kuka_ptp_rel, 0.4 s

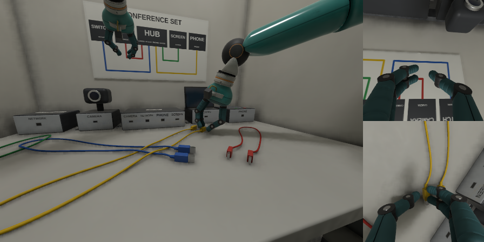R joints 112 90 -95 113 92 -54 19, 531 -288 877, 30 17 -94, 82 45 34, 13, tips 0 -15 145, 12 14 147, -12 14 146. L joints 131 29 -76 56 58 -66 -34, 761 -45 1150, 83 -8 -55, 11 99 3, 20, tips 0 19 145, 12 -18 147, -12 -18 147. Torso joints 402. Base. Head -24 12. Camera 183 -38 983, 89 -40 -21, -41 -91 0

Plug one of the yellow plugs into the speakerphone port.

R: PTP_REL {A1 -0.21, A2 -1.42, A3 0.21, A4 -1.42, A5 0.07, A6 0.11, A7 0.14}
R: GRIP(14.3)
L: PTP_REL {A1 0.03, A2 0.01, A3 0.00, A4 0.06, A5 -0.01, A6 -0.05, A7 0.04}
L: GRIP(20.3)
